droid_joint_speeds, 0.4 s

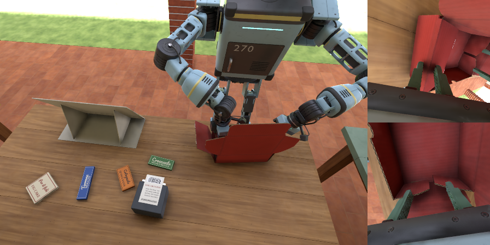R joints 105 28 -112 94 88 -68 -40, 483 -136 90, 1 0 -100, 96 27 1, 69. L joints 85 46 -92 108 83 -47 67, 442 101 88, 9 -54 -84, 13 -83 55, 23. Torso joints 483. Base. Camera 1016 -225 867, -61 -8 -79, -13 99 0

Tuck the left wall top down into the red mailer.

[0.00, 0.00, 0.00, 0.00, 0.00, 0.00, 0.00, 0.36, 0.20, -0.39, -0.17, -0.15, -0.24, -0.62, 0.43, 0.80, 0.000, 0.000, 0.000, 0.000]
